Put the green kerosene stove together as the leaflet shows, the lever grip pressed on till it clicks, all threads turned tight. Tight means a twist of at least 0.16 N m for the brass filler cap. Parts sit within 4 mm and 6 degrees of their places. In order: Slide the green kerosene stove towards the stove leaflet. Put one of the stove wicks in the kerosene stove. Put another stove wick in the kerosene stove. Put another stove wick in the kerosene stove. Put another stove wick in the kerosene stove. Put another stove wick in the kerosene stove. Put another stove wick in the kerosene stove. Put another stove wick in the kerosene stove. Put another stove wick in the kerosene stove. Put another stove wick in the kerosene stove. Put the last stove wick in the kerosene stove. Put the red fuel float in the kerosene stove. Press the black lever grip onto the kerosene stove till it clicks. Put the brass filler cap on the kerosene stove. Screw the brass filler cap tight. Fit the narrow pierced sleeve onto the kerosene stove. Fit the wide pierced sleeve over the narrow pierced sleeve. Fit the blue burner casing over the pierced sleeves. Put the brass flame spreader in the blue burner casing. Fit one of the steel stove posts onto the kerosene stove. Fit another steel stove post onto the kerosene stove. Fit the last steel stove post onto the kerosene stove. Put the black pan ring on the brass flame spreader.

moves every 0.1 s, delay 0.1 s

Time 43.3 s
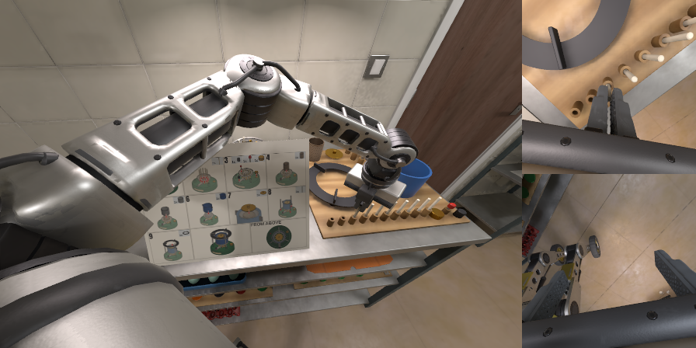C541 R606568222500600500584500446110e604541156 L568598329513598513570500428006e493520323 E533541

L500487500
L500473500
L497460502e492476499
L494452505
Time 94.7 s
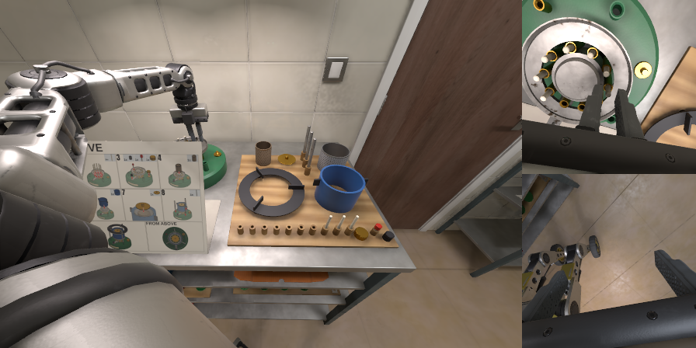C541 R606568222500600500584500446110e604541156 L439582394500600503599500513017e414523325 E533541

L538488473497500500500e499493498
L542499470497500500505e502493500
L544505469497500500500
L544506468497500499500
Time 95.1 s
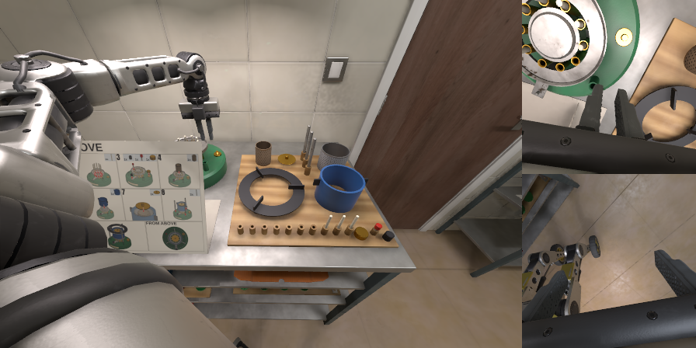C541 R606568222500600500584500446110e604541156 L453576384500600501599500513017e413520324 E533541

L544507468497500499500
L544507468497500499500
L545507469497500499500
L545507469496500499500
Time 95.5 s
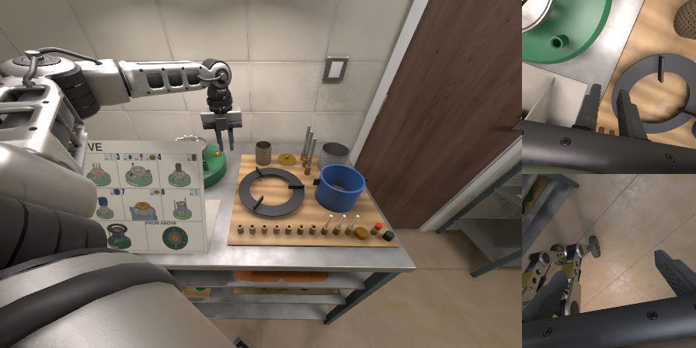C541 R606567222500600500584500446110e604541156 L472578371500600497599500513022e417519326 E533541

L544507469e523494510
L543507469497500500500
L543506468
L544507469498500499500
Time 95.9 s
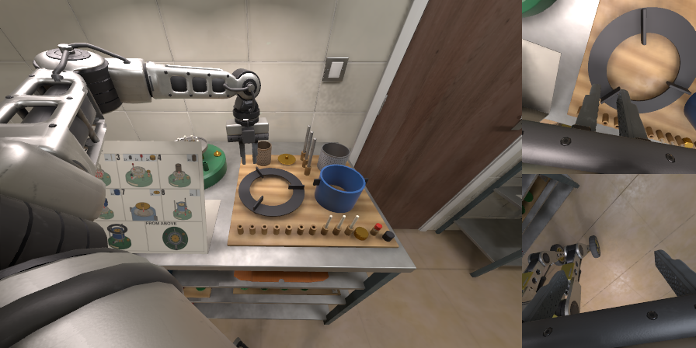C541 R606568222500600500584500446110e604541156 L491581357501600493599500513022e426517330 E533541

L544507469498500499500
L544507469497500499500
L544507469497500499500e538498506
L544506469497500499500e540498504
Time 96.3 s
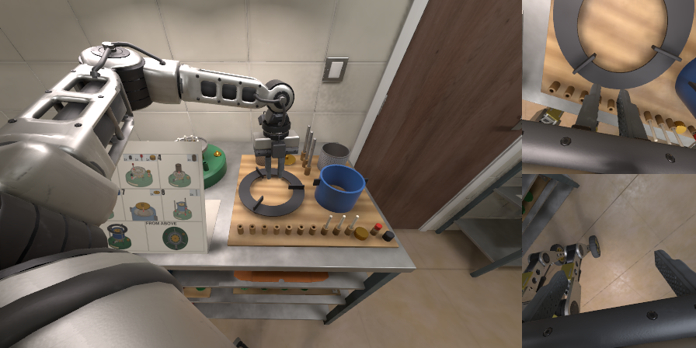C541 R606568222500600500584500446110e604541156 L510585344501599489599500513022e440517334 E533541

L544506469497500499500e541500502
L544507468497500499500
L543508469497500499500
L541508471
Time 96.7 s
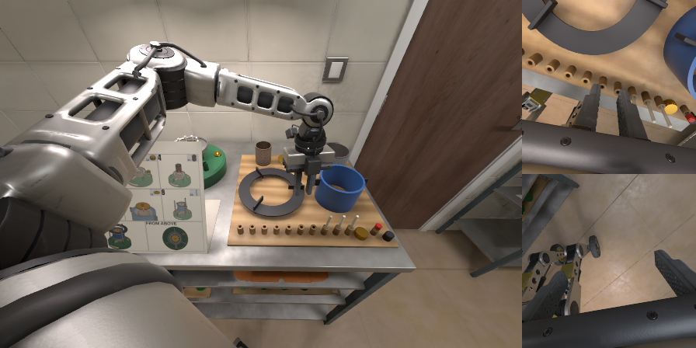C541 R606568222500600500584500446110e604541156 L529587330502599485599500513022e457517335 E533541

L534508476498500500500
L525507482
L513504491500500499500
L504501497
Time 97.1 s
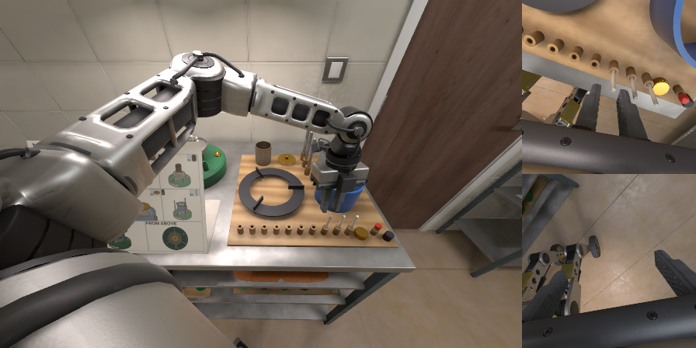C541 R606568222500600500584500446110e604541156 L543591320502598482599501513022e472520333 E533541

hold
hold
L500508501
L499515500
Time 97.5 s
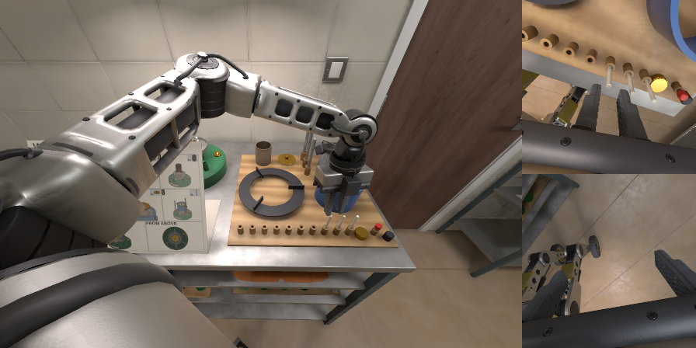C541 R606568222500600500584500446110e604541156 L544591319503598483599500513022e473520333 E533541

L499518500
L500515500500501500500
L500509500
hold
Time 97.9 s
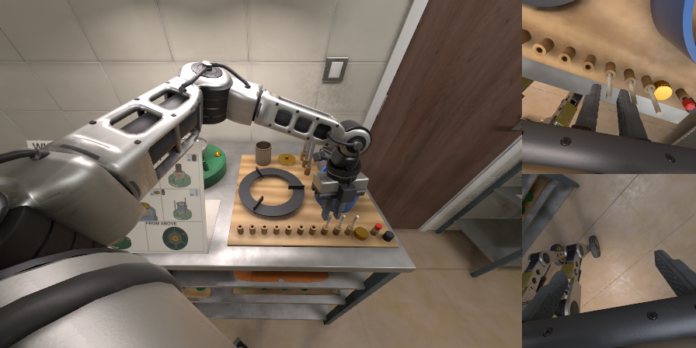C541 R606568222500600500584500446110e604541156 L544598319502598483599500513022e474523333 E533541

hold
L500500500500500500485
hold
hold
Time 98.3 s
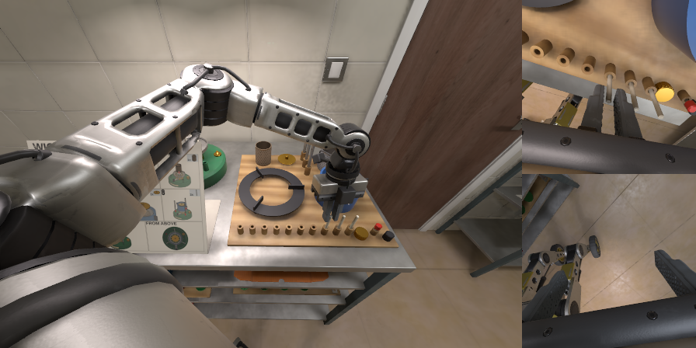C541 R606568222500600500584500446110e604541156 L544598319502598483599500512006e474524333 E533541

L500500500500500500497
hold
hold
L500498500500500500506
L500488500
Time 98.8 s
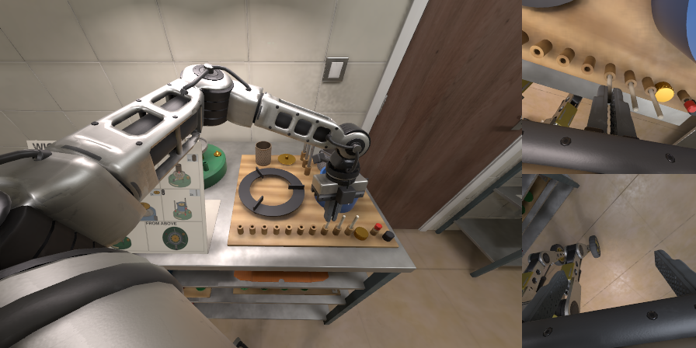C541 R606568222500600500584500446110e604541156 L544598319502598483599500512006e474524333 E533541

L498476501
L491466504
L482462510500499501500
L469469516500497501500
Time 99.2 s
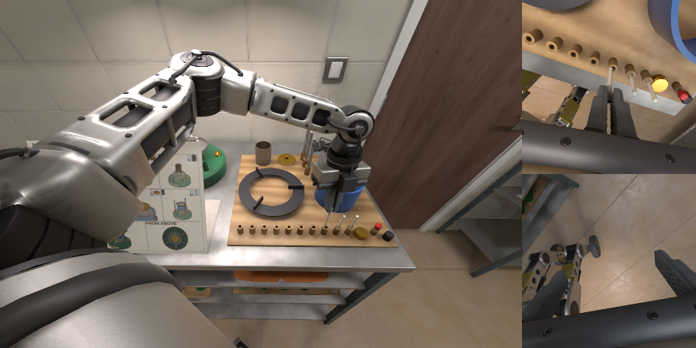C541 R606568222500600500584500446110e604541156 L542587320503599483599500513006e471519333 E533541

L460480522500496500500
L454488525499496500500e453493502
L453491525499496500500
L454492525500496501500
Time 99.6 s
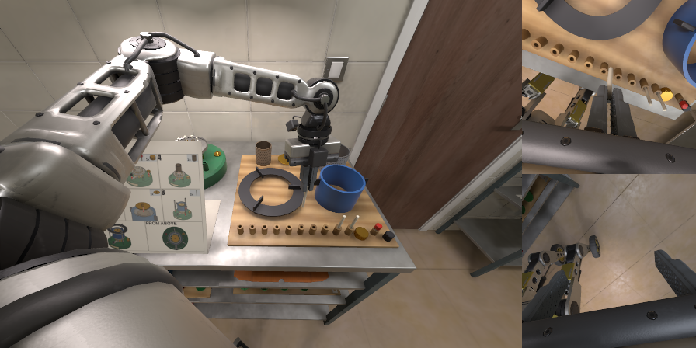C541 R606568222500600500584500446110e604541156 L525579330504598483598500518006e454514334 E533541

L453492525500496501500
L453492526500495500500
L453492525500495500500
L454492525500496501500
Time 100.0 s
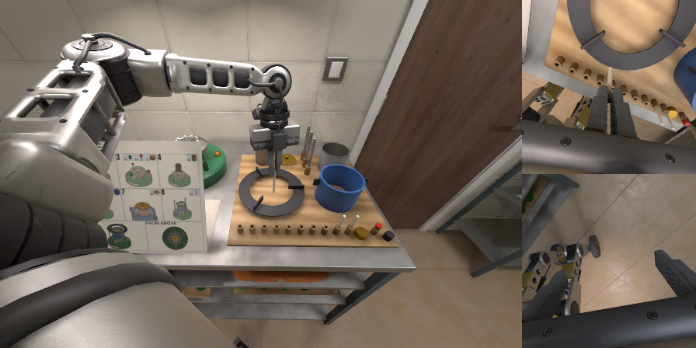C541 R606567222500600500584500446110e604541156 L504575340505598483597499525006e434515332 E533541

L454492525500496501500
L454492526501496501500e470502487
L454492526501496500500
L454492525500497500500
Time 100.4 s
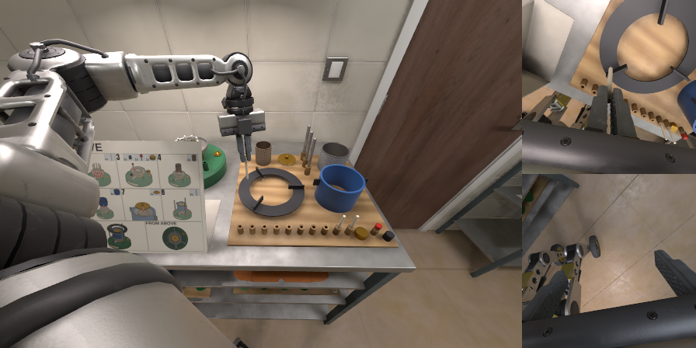C541 R606568222500600500584500446110e604541156 L485572351505598484595500531006e419517327 E533541

L453492525500497500500
L453492525500496501500
L453492525500496501500
L454492525500496500500
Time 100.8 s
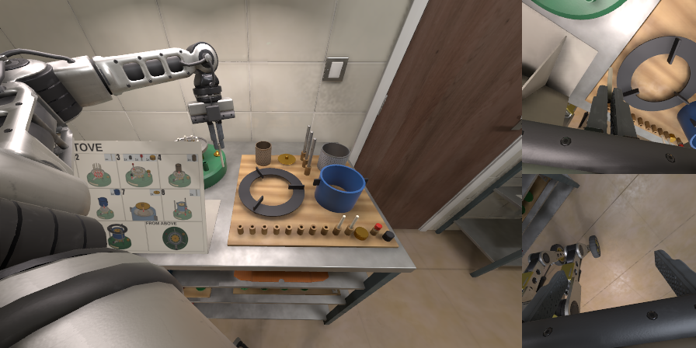C541 R606568222500600500584500446110e604541156 L465568362506598483593500536006e410520322 E533541

L454493526500496500500
L454494526500495501500
L453495525501495501500e497497497
L454496525501496501500
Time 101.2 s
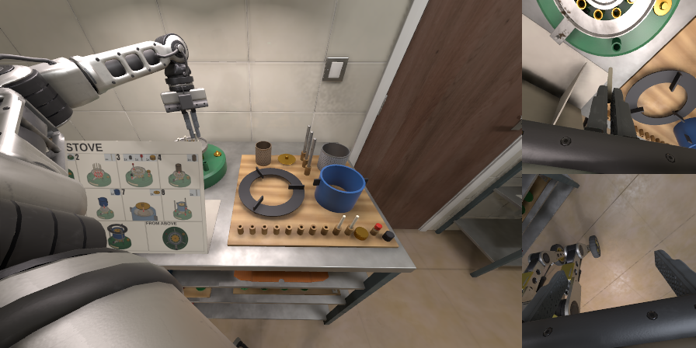C541 R606568222500600500584500446110e604541156 L445565373508598484591500542006e406521319 E533541

L456498524500496500500
L465504520
L475508514
L487506507501500501500
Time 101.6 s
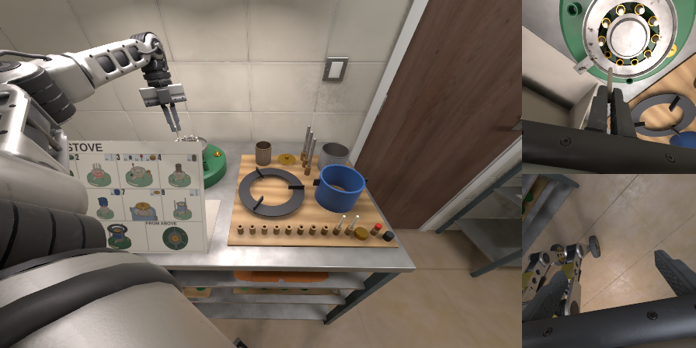C541 R606568222500600500584500446110e604541156 L428566382509598484589500546006e408520320 E533541

hold
hold
hold
hold
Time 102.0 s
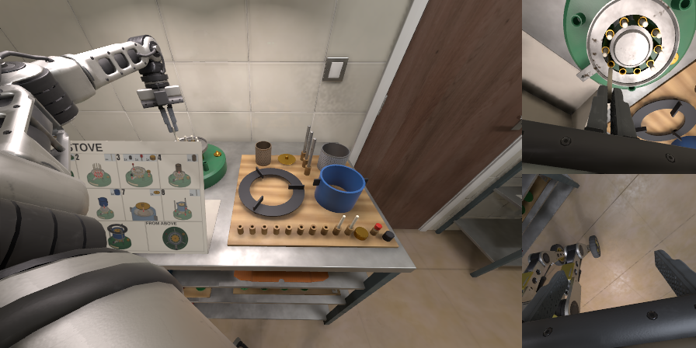C541 R606568222500600500584500446110e604541156 L425567383508598485589500546006e408520321 E533541

hold
L500506501501500501500
L500511501
L500512501501500501500
L500511500
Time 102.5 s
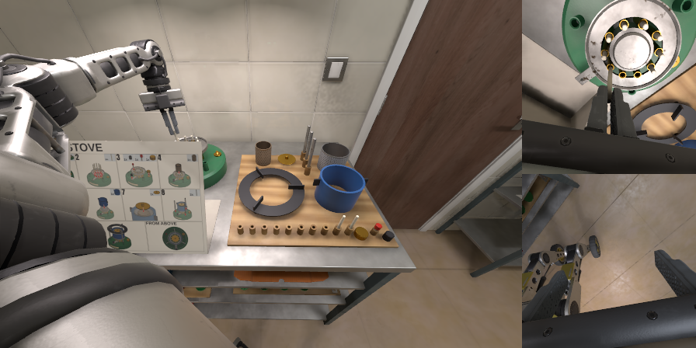C541 R606568222500600500584500446110e604541156 L425570383507599485589500546006e408521320 E533541

L500517500
L500526500
L500530500
L500528500
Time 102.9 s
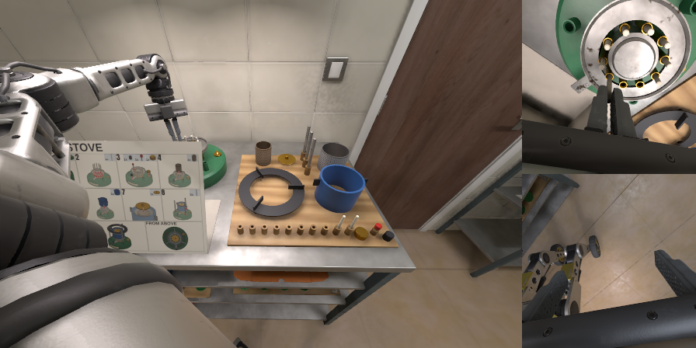C541 R606568222500600500584500446110e604541156 L425578383507599486589501546006e407523320 E533541

L500520500
L500511500
L500505500
hold
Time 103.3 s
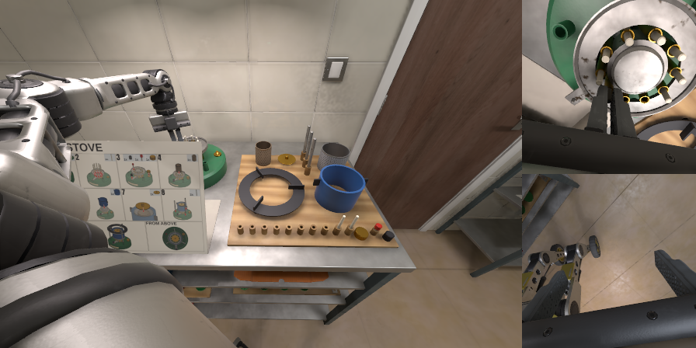C541 R606568222500600500584500446110e604541156 L425586383507599486589500546006e407526320 E533541

hold
L500500500500500500511
hold
hold
L500500500
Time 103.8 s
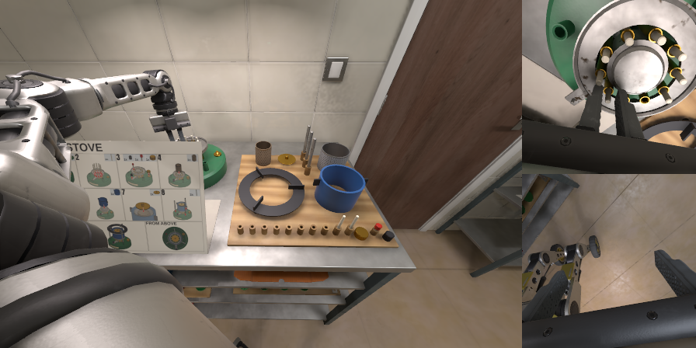C541 R606568222500600500584500446110e604541156 L426586383507599486589500546017e407526320 E533541

L500493500
L500481500
L508473496
L521473490500502501500
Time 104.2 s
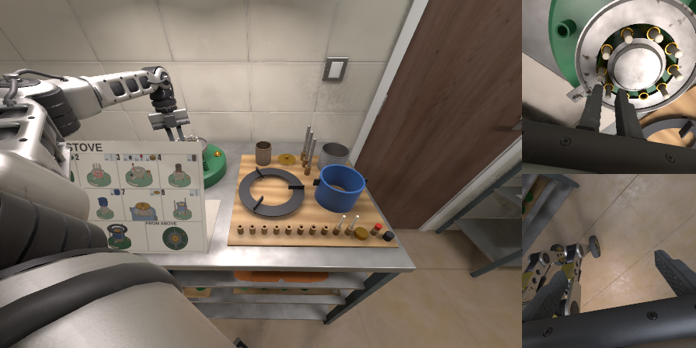C541 R606568222500600500584500446110e604541156 L426582383507599486589500546017e407525320 E533541

L534482483501503501500
L543495478501504501500
L547504476501504500500e498496497
L549507475501504500500e503495502
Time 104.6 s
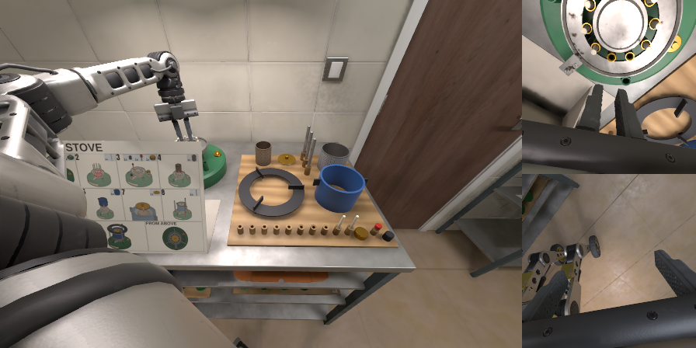C541 R606568222500600500584500446110e604541156 L438575377505599487590501543017e405524318 E533541

L550506475502504500505
L549507475502504500500
L549507476501504500500
L549507476501505500500
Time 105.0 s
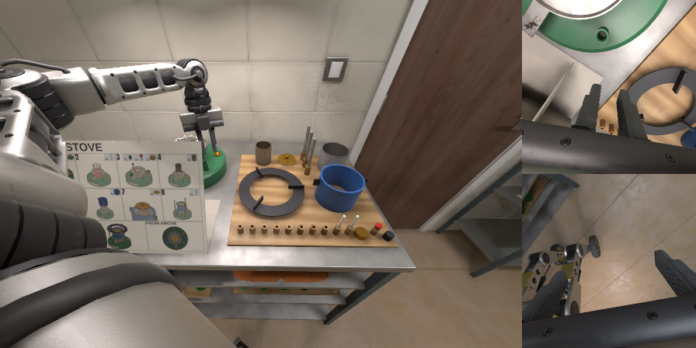C541 R606568222500600500584500446110e604541156 L459577366504599490593500537022e407522320 E533541

L549506475502505500500
L549506475502504500500
L549506476501504500500e529492515
L549507476501504500500e534490515
